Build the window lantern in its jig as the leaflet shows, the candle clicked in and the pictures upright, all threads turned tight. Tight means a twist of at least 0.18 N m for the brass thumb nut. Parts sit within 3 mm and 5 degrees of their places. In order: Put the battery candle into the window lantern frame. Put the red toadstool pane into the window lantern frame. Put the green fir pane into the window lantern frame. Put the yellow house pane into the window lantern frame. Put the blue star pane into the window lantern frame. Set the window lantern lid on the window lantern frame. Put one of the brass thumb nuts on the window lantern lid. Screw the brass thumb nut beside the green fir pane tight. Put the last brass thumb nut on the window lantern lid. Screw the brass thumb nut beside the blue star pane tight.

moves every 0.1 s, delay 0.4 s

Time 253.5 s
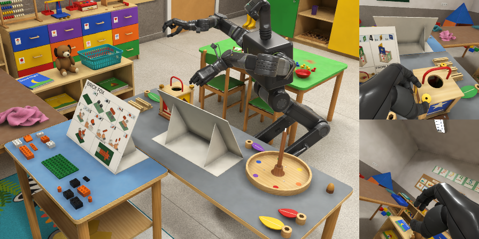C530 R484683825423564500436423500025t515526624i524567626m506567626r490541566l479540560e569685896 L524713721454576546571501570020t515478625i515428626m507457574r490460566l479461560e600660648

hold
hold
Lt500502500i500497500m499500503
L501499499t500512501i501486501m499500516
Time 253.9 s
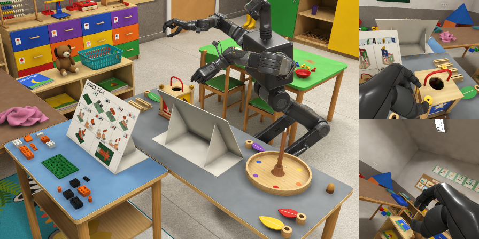C530 R484683825424564500436424500025t515526624i524567626m506567626r490541566l479540560e569685896 L524711720455577546572501570020t515478625i515428626m507457574r490460566l479461560e601659648

Lt500524501i502476501m498482539
Lt500530499i505472499m499449547
Lt501523497i506482498m499444533
Li506490497m502457511
Lt500505499m502479500
hold
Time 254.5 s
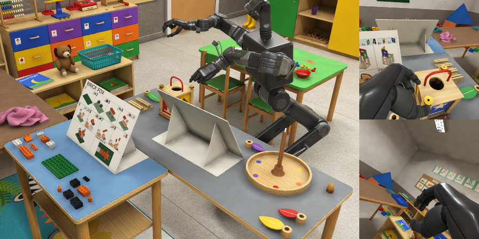C530 R484683825424564500436424500025t515526624i524567626m506567626r490541566l479540560e569685896 L524711720455577546572501570050t515495626i517409627m505450604r490460566l479461560e601659648

hold
L501499500500498499500t500499500i501497499m500501500
L501499501500496497500t500496501i501500500m500503500
L499500502499493495500t500493502i500499500m500502500
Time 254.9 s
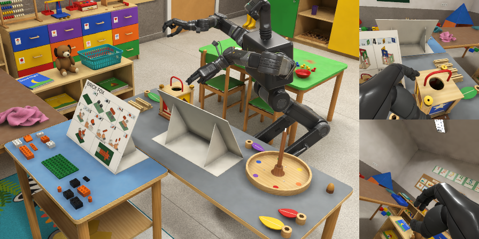C530 R484683825424564500436424500025t515526624i524567626m506567626r490541566l479540560e569685896 L524711720455577546572501570096t515512623i523398625m506396625r490460566l479461560e601659648

L499501503498489492500t500489503i500502501m500503501r500500498l500499498
L498501504497485490500t500495500i500501499m500504500r500500501l500499500
L498501504497484488500t500497500i500505500m500507500r500500501l500500501e476481530
L498502504497483488500t500500499i500506499m500504500e477482531
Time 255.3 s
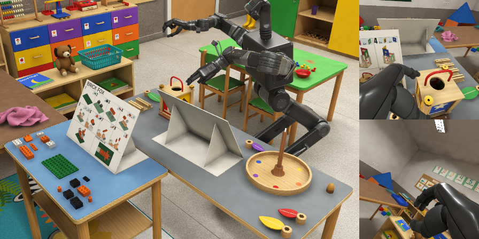C530 R484683824424564500436424500025t515526624i524567626m506567626r490541566l479540560e569685896 L524711720455578544569499573096t515510624i524399626m506396625r490460566l479461560e598657650

L498501503496483488500t500498499m500506500
L498502503496483488500t500497500i500502498
L497502504497483488500t500495500i500505499m500506500
L497502504497483488500t500495500i500503500m500510500
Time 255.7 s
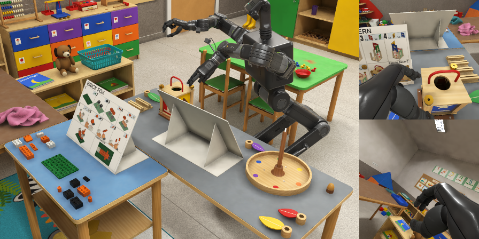C530 R484683825424564500436424500025t515526624i524567626m506567626r490541566l479540560e569685896 L523712721460586531551493586083t515502625i523406628m506402625r490460566l478461560e589650662

L497502503497483488500t500494500i500505500m500507500
L497502503497483488500t500490500i500508500m500509500
L497502503497483488500t500489500i500510500m500507500
L497502503497483488500t500490500i500510500
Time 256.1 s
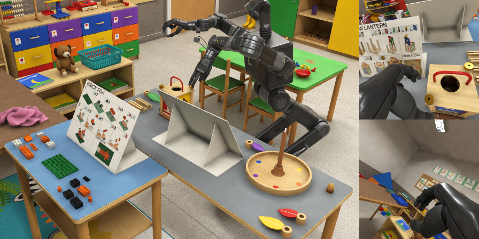C530 R484683825424564500436424500025t515526624i524567626m506567626r490541566l479540560e569685896 L522714723469594517526491596074t515498625i523411626m506408626r490460566l478461560e580647674

L497502503497483488500t500490500i500505500m500505500e484503531
L497502502497485490500t500497500i500506500m500506500e489500528
L497502502497487492500t500497500i500506500e490501526
L498506501498491494500t500497500m500506500
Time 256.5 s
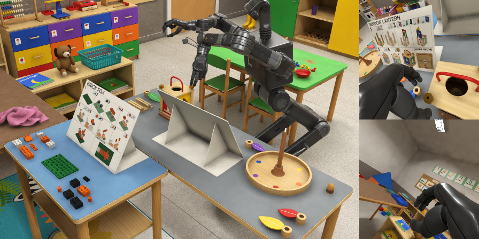C530 R484683825424564500436424500025t515526624i524567626m506567626r490541566l479540560e569685896 L521715724484598507499493600053t515487625i523420626m506419626r490460566l478461560e572649685

L500511500499494496500t500498499i500502499m500502499
L501513499t500492499i500504499m500504499r500500498l501500498
L501511499t500499500i500501500m500501500r500500499l501500500
L501509499t500494499i500503499m500504499r500500499l500500499
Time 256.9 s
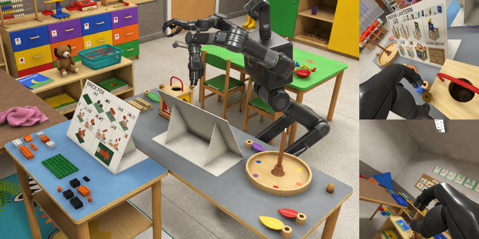C530 R484683825423564500436423500025t515526624i524567626m506567626r490541566l479540560e569685896 L520716725497600501478499597040t515481625i523428626m506425626r490460566l478461560e567650696

L502506499t500501500i501498500m500500501r500500501l500500501
hold
Lm500499501
hold
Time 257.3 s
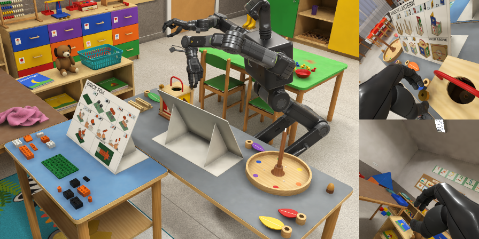C530 R484683824424564500436424500025t515526624i524567626m506567626r490541566l479540560e569685896 L520722725500600500474500597032t515476624i523431625m506429625r490460565l479461559e566653696

L501499500
hold
hold
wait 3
Lt500495500i500504500m500506499
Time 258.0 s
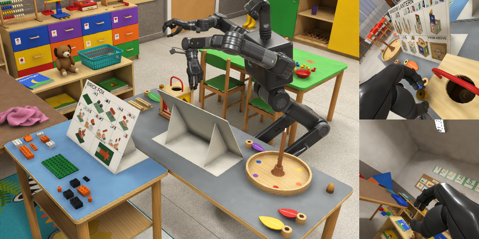C530 R484683825424564500436424500025t515526624i524567626m506567626r490541566l479540560e569685896 L520723725500600500474500597033t515477624i524429625m506429626r490460566l479461560e565654696

Lt500490500i500510500
Lm500506499
Lt500502500i499504500m500505500
Li499500500
Lt500499500i499501500m500499501
Lt501491498i500504499m500501499r500500499l500500499
Lt501485497i499507498m500504498r500500497l500500497
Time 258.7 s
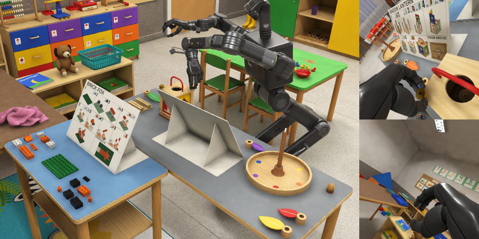C530 R484683825424564500436424500025t515526624i524567626m506567626r490541566l479540560e569685896 L520723725500600500474500597021t515472625i524436626m506436625r490460566l479461560e565654696

Lt501489497i499505498m500503498l501500497
L501500499t501489497i499506498m500504498r500500497
L501501499500506500500t501489497i499507498r500500497l501499497e502497500
L501500499500517500500t501488497r500500497
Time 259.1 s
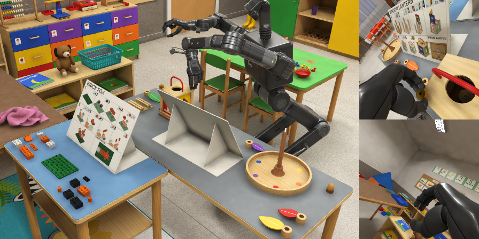C530 R484683825424564500436424500025t515526624i524567626m506567626r490541566l479540560e569685896 L520723725500600500474500597019t515471624i524437625m506437625r490460565l479461559e565654696

L501500499500531500500t501487497m500504499r500500497l500500498
L501500499500544500500t501486496i499508498m500505498r500500497l500500498e514489478
L501500499500552500500t501485496i499509498m500506498l500500498
L501500499500556500500t502484495r500499498l500499498e521493464
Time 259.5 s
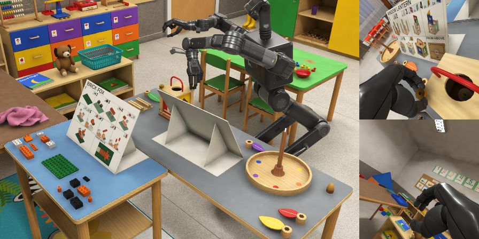C530 R484683825424564500436424500025t515526624i524567626m506567626r490541566l479540560e569685896 L520723725500600500485500599018t515471624i524437625m506437624r490460561l479460555e566652695

L501500499501556500500
L501500499501556500500r499499498l500499499e526503456
L501500499500556500500i498508497r499499499l500499499
L501500500500556501500
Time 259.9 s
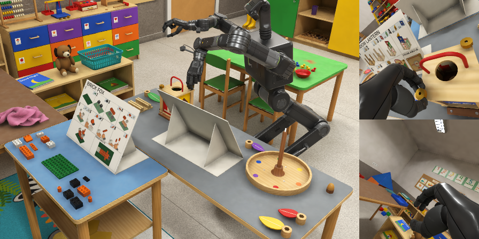C530 R484683825423564499436423500025t515526624i524567626m506567626r490541566l479540560e569685896 L520723725500600500553500585018t515471624i524438625m506437624r491460558l479460553e573649684

L501500500501553501500e524521461
L501500499501548500500t501483495r500498499
L501500499501543500500
L500500500501541500500
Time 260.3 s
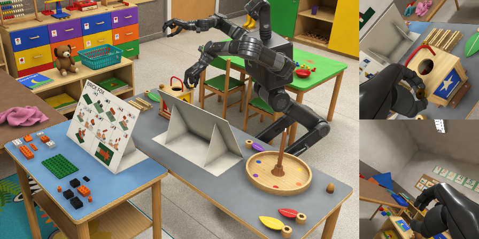C530 R484683825423564499436423500025t515526624i524567626m506567626r490541566l479540560e569685896 L520723725500600500598500519018t515471624i523438625m506438624r490459557l478459551e584653664

L500500500500539501500
L500500500500539501500e496538488
L500500500500540500500e489552491
L500500499501543499500e482555500
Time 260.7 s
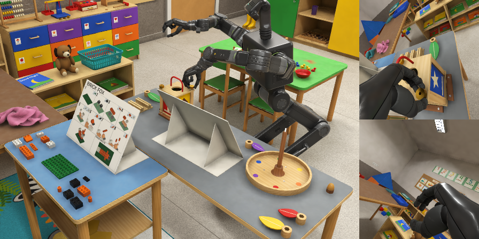C530 R484683825424564500436424500025t515526624i524567626m506567626r490541566l479540560e569685896 L520723725501600500589499455018t515471624i523438625m506438624r490457556l478459551e590661654

L501500499500549499500e476546511
L501500499500550500500t500489497i499506498m500502499
L501500500501542499500t500498500i500502500m500501500
L502499500501531499500t499501500i500499500m500499500
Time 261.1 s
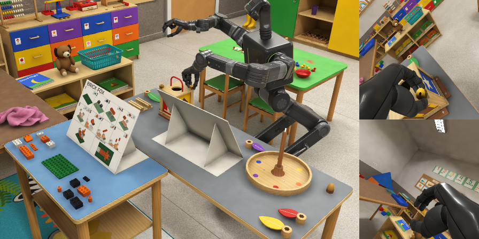C530 R484683824424564500436424500025t515526624i524567626m506567626r490541566l479540560e569685896 L520723725500600500550500413018t516470624i523437625m506438624r490457556l478459551e586680651

L502500500500516499500t499502500m500499500
Lt499502500i500499500m500497500
L502499500500501500500t500502500i500498500m500497500
Lt500502500i500497500m500497500
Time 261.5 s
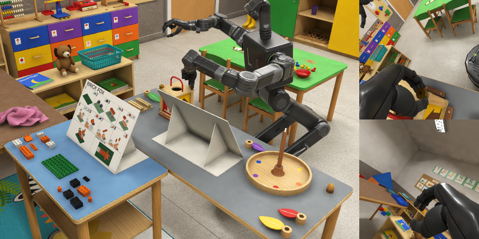C530 R484683825424564500436424500025t515526624i524567626m506567626r490541566l479540560e569685896 L519723725500600501492501400020t517472624i523436626m506438625r490457556l478459551e577688658

Lm500498500r500500501l500500501
L501499499500497500500i500498500m500498501r500501502
L501499499500487500500t499501500r500502506l500502505
L502499499500474500500m500498501r500501504l500501503e515492485
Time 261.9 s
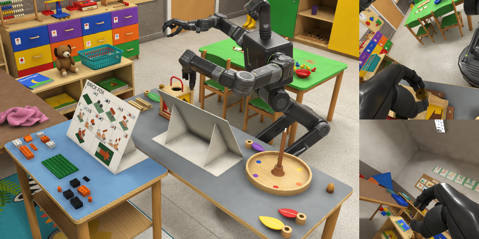C530 R484683825423564500436423500025t515526624i524567626m506567626r490541566l479540560e569685896 L520724725500600501488501401025t516474624i523434625m506434624r490457556l478459551e576689659

L502498499500461500500m500499500l501503504
L502498499500453500500r500500502l501502503
L502498499500452500500l501501503e522475486
L502498500500455500500r500500502
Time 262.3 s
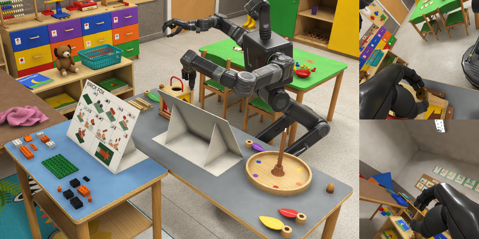C530 R484683825424564500436424500025t515526624i524567626m506567626r490541566l479540560e569685896 L520724725500600500507500400028t515475624i523432625m506432625r490459561l478460555e579687656

L501498500501457500500r500500502
L501499500501457500500r500500502l500499501e502475505
L501499499500456500500e496472511
L501498500500455500500r500501501
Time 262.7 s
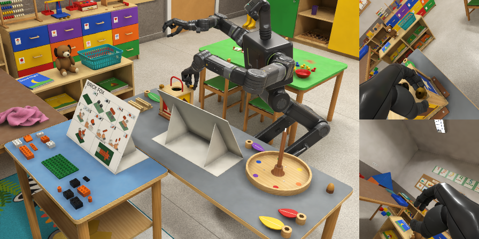C530 R484683825423564500436423500025t515526624i524567626m506567626r490541566l479540560e569685896 L520723725500600499567499426028t515475624i523432625m506432625r490459563l479462558e588678650

L501498500500453500500r500501501e482479523
L500499500500449500500
L500499500500446500500
L501499499500445500500e470486541
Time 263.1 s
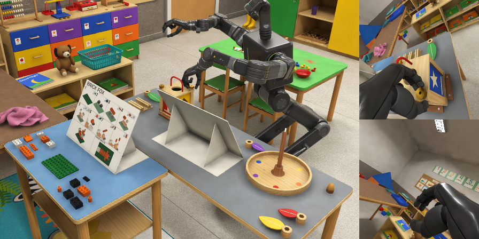C530 R484683825424564500436424500025t515526624i524567626m506567626r490541566l479540560e569685896 L520723725501600500598499479028t515475624i523432625m506432625r490459565l479461559e587668653

L501499499500445500500
L501499499499445499500e473490547
L502499500500444499500t500497500i500503500m500503500e478487548
L502499500500445499500t500495500i500505500m500505500e484486546
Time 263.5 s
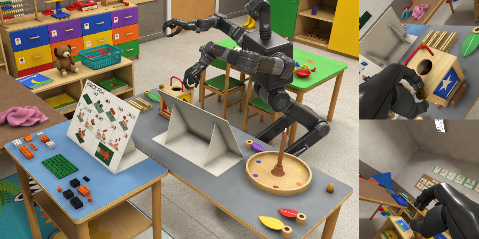C530 R484683825424564500436424500025t515526624i524567626m506567626r490541566l479540560e569685896 L520723725500600501585500552028t515475624i523432625m506432625r490460566l479461559e576661667

L502500500500447499500t500495500i500505500m500505500e488488543
L501499500500457500500t500499500i500501500m500501500e492491534
L501497500500471500500t501493498i500502499m500502499r500500499e494500518
L502498499500495500500t502485495i499506497m500505497r500500497l500500497
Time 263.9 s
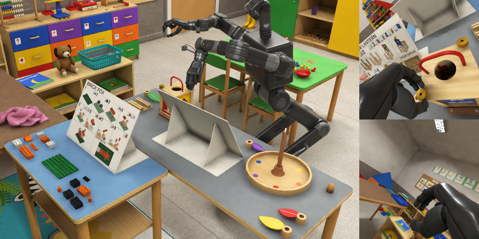C530 R484683825424564500436424500025t515526624i524567626m506567626r490541566l479540560e569685896 L520723725500600500522500598024t515473624i523434626m506434625r490460566l479461559e568656686

L501500499500518500500t503478493i499510497m499509496l501500497
L501499498500538500500r500500497
L501499498500550500500i499511497m500509497r500500497l501499498
L501499499500555500500l500500498
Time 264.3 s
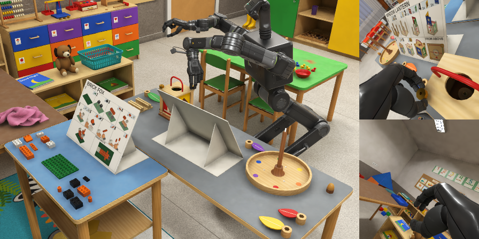C530 R484683825424564500436424500025t515526624i524567626m506567626r490541566l479540560e569685896 L520723725500600500481500598019t515471624i524437625m506437625r490460565l479461558e565655694

L500499499501557501500t501479493r500500497l500500498e523496462
L500499500501557501500i498510497r500500497l500500498
L501499500500556500500
L501499500500557500500t502481493i498509497m499506497r500499498l500499498e528515455
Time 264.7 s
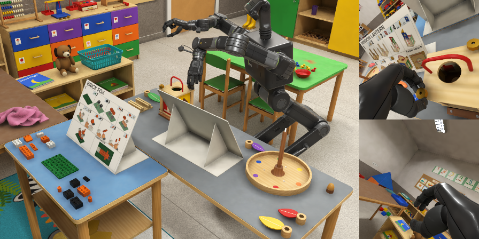C530 R484683825423564499436423500025t515526624i524567626m506567626r490541566l479540560e569685896 L520723725501600500545500589017t515470624i524437625m506438624r490460561l479460555e571652683

L501499500501556500500t501488497i499506499m500503499l500499498
L501499500501551501500t501487496i499506498
L501499499501546501500t501485495i499508497m500505498r499499499l500499499e519518475
L501499500500543501500t500487496i499507497m500504498
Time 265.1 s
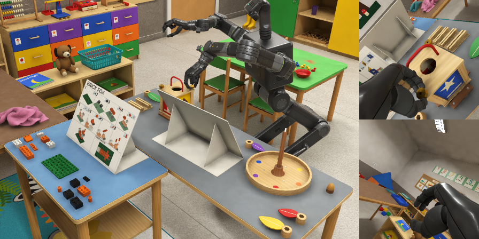C530 R484683824424564499436424500025t515526624i524567626m506567626r490541566l479540560e569685896 L520723725501600500596499527017t515470624i523437625m506438624r490460558l479460553e582655664

L501499500500541501500t500489497i499507498r500499499
L501499500500540500500t500487496r500498499e498533489
L501499500500542500500t500486496m500505498e490546493
L501499499500544500500t500485496i499508498m500506498e483553500
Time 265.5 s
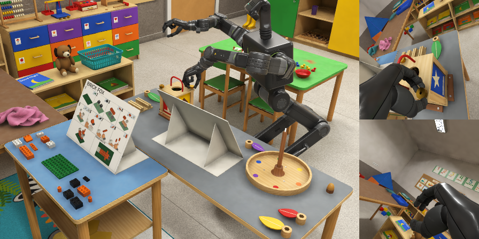C530 R484683824424564500436424500025t515526624i524567626m506567626r490541566l479540560e569685896 L520723725500600500591500459018t515470624i523437625m506438624r490459557l478459551e590663653

L501499499500548500500e477545510
L501499499500553501500t500487497m499505499
L502499500500548501500t500495499i499504499m500503499
L502499500500538501500t500501500i499500500m500500499
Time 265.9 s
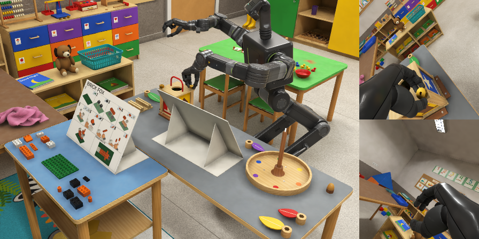C530 R484683825424564500436424500025t515526624i524567626m506567626r490541566l479540560e569685896 L520723725501600500552500415018t515470624i524436625m507437624r490457556l478458551e587680650

L502499499500523500500t500501500i500499500m500499500
L502499499t500501500i500498500m500498500
L501499499500502500500t500502500i500498500m500497500
L501499499i500497500
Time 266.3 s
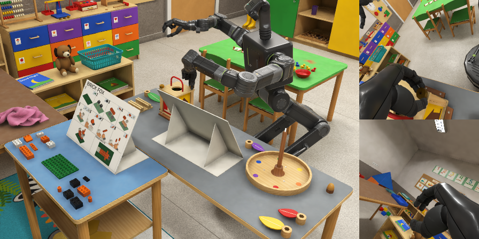C530 R484683825424564500436424500025t515526624i524567626m506567626r490541566l479540560e569685896 L520723725500600500489500401019t515471624i523436625m506437625r490457556l478458551e576689659

Li500498500
Lt500501500m500498500r500502503l501502502
L501499499500492500500t500501500r500503504l501503503
L501499499500480500500r500502506l500502505e513495487
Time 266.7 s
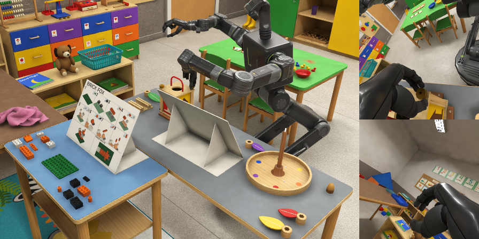C530 R484683824423564500436423500025t515526624i524567626m506567626r490541566l479540560e569685896 L520723725500600501480501402025t515473624i523433625m506434625r490457556l478458551e575689661

L501499499499466500500t500501500m500499501
L502499499499454500500t500501500l500500502
L502499500500450501500r500500502l501500502e527480479
L501498500501453501500r500500502
L501498500501456500500r500500502e515473493
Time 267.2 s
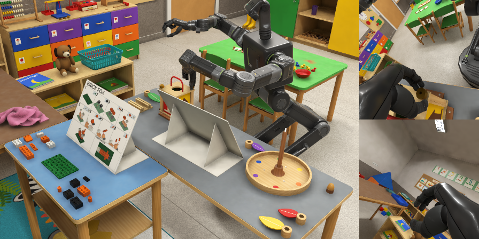C530 R484683825424564500436424500025t515526624i524567626m506567626r490541566l479540560e569685896 L520723725501600500500500400027t515474624i523432625m506432625r490460561l478461555e579687656

L501500500501456500500r500500502l500500502
L501499500500457500500r500500502
L501499500500456500500e494475511
L501498500500454500500
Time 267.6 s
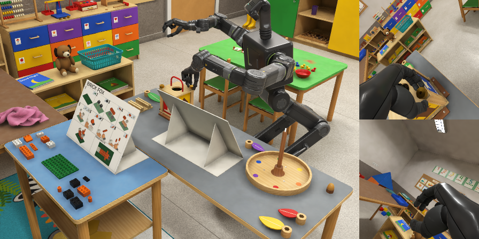C530 R484683824423564500436423500025t515526624i524567626m506567626r490541566l479540560e569685896 L520723725500600500563500423028t515474624i523432625m506431626r490460564l479461558e588678649

L501498500500452500500
L500499500500448500500e473483532
L500499499500445500500
L500498499500444500500e469486544
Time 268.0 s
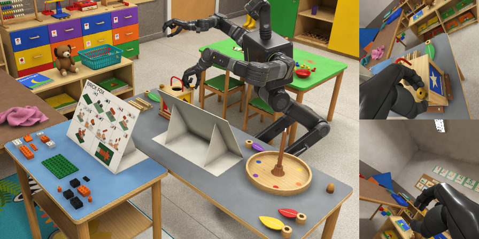C530 R484683825424564500436424500025t515526624i524567626m506567626r490541566l479540560e569685896 L520724725500600500597500475028t515475624i523432625m506431626r490460566l478461559e587668654

L501499499500444500500
L502500500500444499500e475489547
L502500500500444499500t500495500i500505500m500506500e480485548
L502498500499445499500e486482548
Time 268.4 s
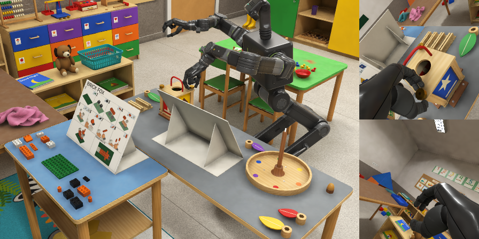C530 R484683825424564500436424500025t515526624i524567626m506567626r490541566l479540560e569685896 L520723725500600501587500549028t515475624i523432625m506432626r490460566l479461559e575662668

L502498500500450500500t500495500i500505500e490485542
L502500500500460500500t501495499i500501500m500501499e494491531
L501498499500479500500t502487496i499504498m500505497r500500497l500499498e499491519
L501499499500504500500t503484495i499506497m499508496l501500497
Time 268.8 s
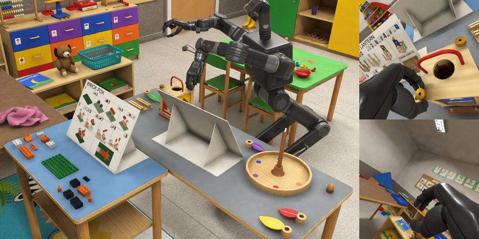C530 R484683825423564500436423500025t515526624i524567626m506567626r490541566l479540560e569685896 L520723725500600500526500597023t515473624i523434625m506434626r490460566l479461559e567656687

L501499499500526500500t502489496i499504498m499506497r500500497l501499497
L502498499501544500500t502488496i500505498m500506497r500500497l501499498
L501498499501554500500r500500497l501499498
L501498499500556500500t500485496i499507499m500507498r500500497l500500498
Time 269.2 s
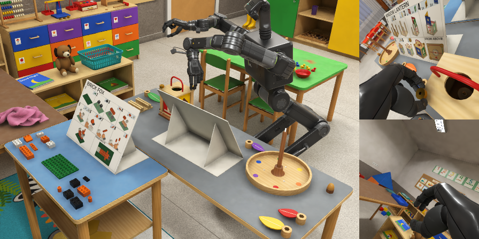C530 R484683825424565500435424500025t515526624i524567626m506567626r490541566l479540560e569685896 L520724725500600500480500598019t514470624i523437625m506436625r490459564l478461558e566652695

L501498500500557501500t499483495i499508498m500508497r500500497l500500498
L501499500500556501500t499481494i499509498m499509497l500500498e526504455
L501499500500557500500t500480493i499509497m500510496r500499497l500499498
L501498499500557500500l500499498e530515454
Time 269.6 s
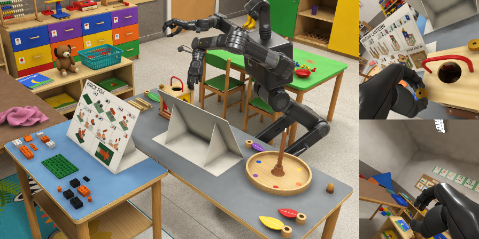C530 R484683825423564499436423500025t515526624i524567626m506567626r490541566l479540560e569685896 L520724725501600501544499590018t516470624i524437624m506437624r490459561l479460555e573650683

L501498499501554500500m500510496
L501498499501549500500
L500498500501545501500r499499499l500499499e516518477
L500498500501542501500
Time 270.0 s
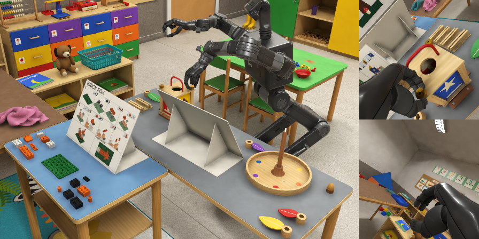C530 R484683825423564499436423500025t515526624i524567626m506567626r490541566l479540560e569685896 L520724725501600500596499529017t515469624i524438625m506437625r490459558l479459552e584654664

L500498499500539500500
L500499499500540500500t500485495i499506498m499508497r500499499e494541489
L500499500500543500500t500483495i499507498m499509497e486556493
L501499499501545500500t500485495i499506498m500508497e482553501
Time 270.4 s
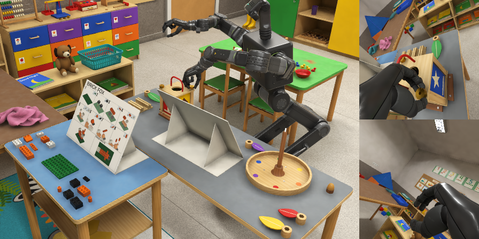C530 R484683824424564500436424500025t515526624i524567626m506567626r490541566l479540560e569685896 L520724725500600500592500460017t515469624i524438625m506437625r490458556l478458551e591662653

L501499499500550500500t500482494i498508497m500509496
L501499500500552500500t500486496i499506498m500506497
L502499501500545500500t500496499i500502499m499502499
L502499501500533500500t500501500i500499500m500499500
